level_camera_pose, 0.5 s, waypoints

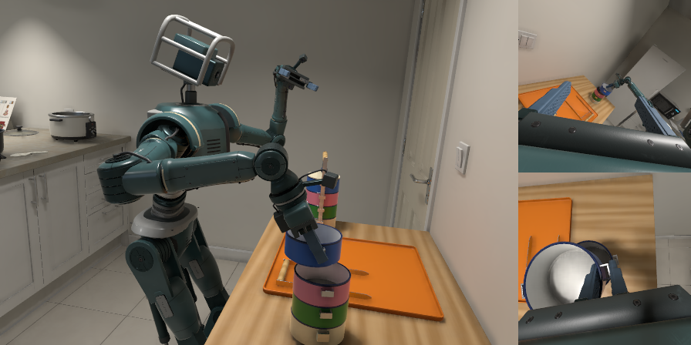R 135 334 713, 50 86 0, 0 0 -100, 17. L 151 12 1432, 25 13 -96, -89 -37 -28, 110. Base. Camera 544, 1 24 97, 100 -5 0
R534583428550586500500500400017 L538503608525513404411463472110 B500500500

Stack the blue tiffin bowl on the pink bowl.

R538587424551586500499500400000
